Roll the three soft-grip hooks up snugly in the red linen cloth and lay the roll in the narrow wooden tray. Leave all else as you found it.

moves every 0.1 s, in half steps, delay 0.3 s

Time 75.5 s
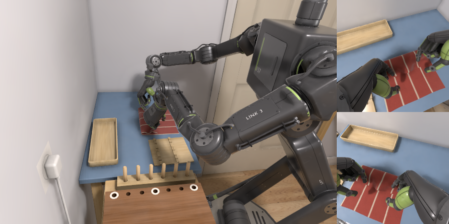C531 R486634479549579462413547485018t515524625i515570625m506543574r490540566l479539559e556577529 L496635451534579551587453514019t515477625i515430625m507456574r490460566l478461559e532591358

R524502521501498502500 L517502485500502500500
R525494514502490508500 L521494492496510506500
R525486505505480513500 L522486500491520513500
R524484499506474520500 L522484504489526519500
R524488499507474523500 L522486504486526521500e485480505
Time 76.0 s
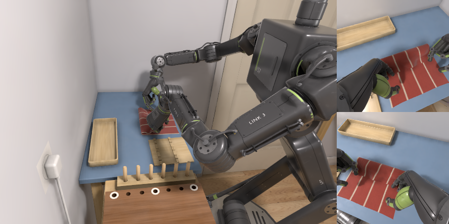C531 R491636485548579462413546485018t515524625i515570625m506543574r490540566l479539559e561576532 L500636447534579551587453514019t515477625i515430625m507456574r490460566l478461559e533593354

R522490500508474525500 L521490503484526522500
R522490500509474527500 L520492503482526522500
R521492498509474527500 L521494503482526522500
R521494498509474527500 L521492503484526522500
R521494501509476527500 L521494503484524522500
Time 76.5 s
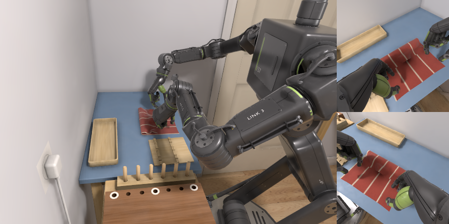C531 R498633487538590478411529466018t515524625i515570625m506543574r490540566l479539559e570571539 L506634447529590532596471496019t515477625i515430625m507456574r490460566l478461559e530588355

R521494501509476527500 L521494503482524522500
R522494500508474525500 L521494503482524522500
R522494500508474525500 L521492503484524522500
R520494499507478523500 L519494502485522519500
R517496498506482521500 L518496500486520516500e488482517
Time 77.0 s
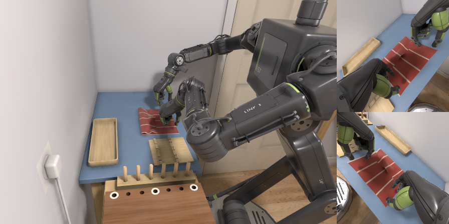C531 R502632488519598492415512449018t515524625i515570625m506543574r490540566l479539559e577567542 L510633448515598514597488478019t515477625i515430625m507456574r490460566l478461559e528586358

R513498498504488512500 L511496499492512511500
L504498500
R501498497500500500500
hold
hold
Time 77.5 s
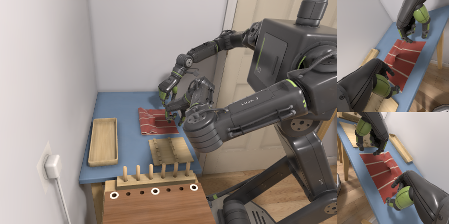C531 R505632489500600500425500434018t515524625i515570625m506543574r490540566l479539559e583561545 L514632448500600500592500462019t515477625i515430625m507456574r490460566l478461559e525582361

hold
hold
Re509520495
Re514532493
Re515536490
Re514536488
